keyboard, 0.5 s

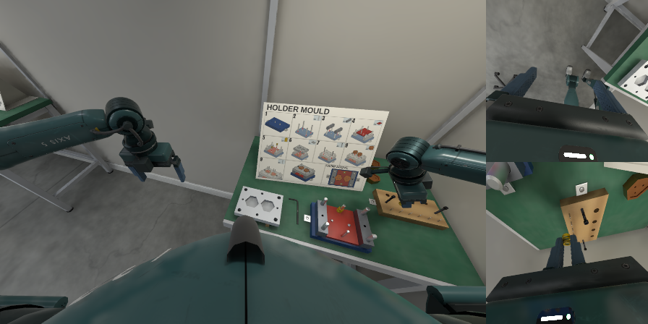R 493 445 243, 51 85 -13, 27 -1 96, 14. L -243 393 295, 0 100 0, 100 0 -1, 110. Base. Camera 554, 0 74 67, 100 0 0

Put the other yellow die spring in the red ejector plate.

R> a103 r9 s42 k1 x14
